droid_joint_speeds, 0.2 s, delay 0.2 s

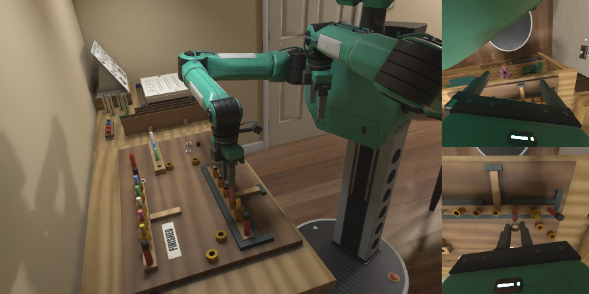R joints 98 31 -97 103 -84 86 -97, 564 -95 155, 1 0 -100, 20 98 0, 20. L joints 113 7 -76 129 119 -88 82, 247 -37 294, -1 0 -100, 67 74 -1, 110. Torso joints 623. Base. Camera 1006 483 678, -51 -70 -50, -78 62 -8

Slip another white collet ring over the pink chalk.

[-0.06, 0.00, -0.03, 0.01, -0.07, -0.05, 0.01, 0.85, 0.00, 0.00, 0.00, 0.00, 0.00, 0.00, 0.00, 0.00, 0.000, 0.000, 0.000, 0.00]
